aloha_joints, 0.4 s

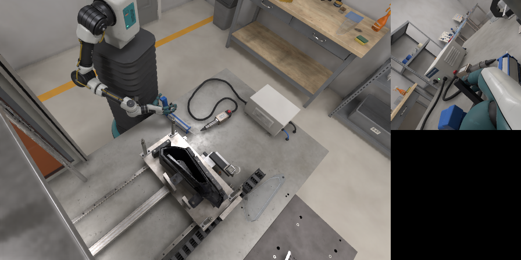R joints -20 20 102 119 -37 -14, 358 -107 129, 22 98 -2, 98 -22 0, 96, tips 15 -17 121, 20 108 123, 4 111 123, -13 111 119, -27 106 101. Torso joints 465. Base. Camera 782 -808 1182, -15 49 -86, 88 46 11
[-0.356, 0.348, 1.785, 2.077, -0.645, -0.252, 1.00, 0.015, -0.017, 0.121, 0.020, 0.108, 0.123, 0.004, 0.111, 0.123, -0.013, 0.111, 0.119, -0.027, 0.106, 0.101, 0.465, 0.000, 0.000, 0.000]

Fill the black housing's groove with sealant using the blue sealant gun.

[-0.362, 0.348, 1.806, 2.041, -0.637, -0.219, 1.00, 0.015, -0.017, 0.120, 0.022, 0.113, 0.119, 0.004, 0.111, 0.123, -0.013, 0.111, 0.119, -0.028, 0.107, 0.100, 0.465, 0.000, 0.000, -0.001]
